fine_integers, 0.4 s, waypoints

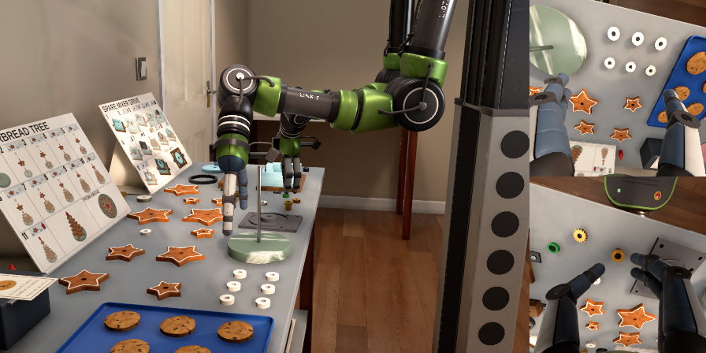R 368 -119 920, 0 0 -100, -20 98 0, 35, tips 0 -27 146, 12 25 146, -12 25 146. L 484 331 986, 0 0 -100, 5 100 0, 126, tips 0 75 145, 12 -74 147, -12 -74 147. Base. Camera 408 1281 1302, 2 -97 -25, -100 -2 1
36823,-11902,92049,3120,-31259,13,3519,0,-2682,14556,1151,2547,14642,-1151,2547,14642,48425,33080,98572,-854,-31379,16,12610,0,7515,14545,1152,-7406,14655,-1151,-7405,14655,0,0,0

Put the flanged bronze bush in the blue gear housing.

36775,-12022,88036,3122,-31257,12,3555,0,-2706,14561,1151,2580,14650,-1151,2580,14650,48389,33105,98586,-853,-31376,18,12610,0,7519,14542,1151,-7410,14652,-1152,-7410,14652,0,-1,0
